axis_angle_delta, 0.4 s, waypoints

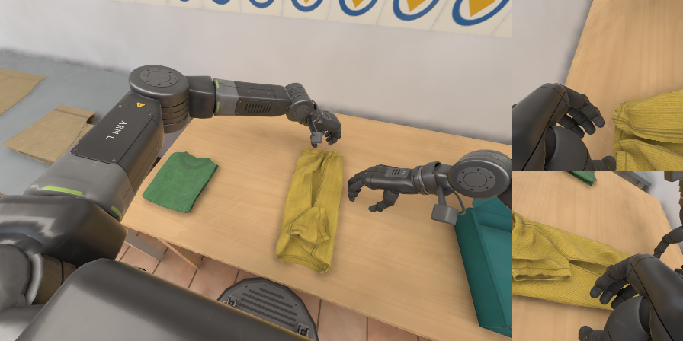R 404 -157 96, -6 4 -100, 37 93 1, 35, tips 15 22 124, 21 72 126, 4 72 125, -13 72 121, -28 75 109. L 600 -32 83, 16 -3 -99, -53 84 -11, 35, tips 14 -22 124, 21 -72 125, 4 -72 125, -13 -73 122, -27 -74 110. Base. Head 18 51. Camera 87 22 566, 56 20 -80, 32 -95 -2

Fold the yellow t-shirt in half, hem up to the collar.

right position: 15.2 1.4 -0.1; rotation: 0.05 -0.06 -1.00 26.2; gripper: 3.6; thumb: 0.0 0.0 0.0; index: 0.0 0.0 0.0; middle: 0.0 0.0 0.0; ring: 0.0 0.0 0.0; little: 0.0 0.0 0.0
left position: 0.6 4.3 0.3; rotation: -0.20 0.39 0.90 19.6; gripper: 3.5; thumb: 0.0 0.0 0.0; index: 0.0 0.0 0.0; middle: 0.0 0.0 0.0; ring: 0.0 0.0 0.0; little: 0.0 0.0 0.0
base: 0.0 0.0 0.0
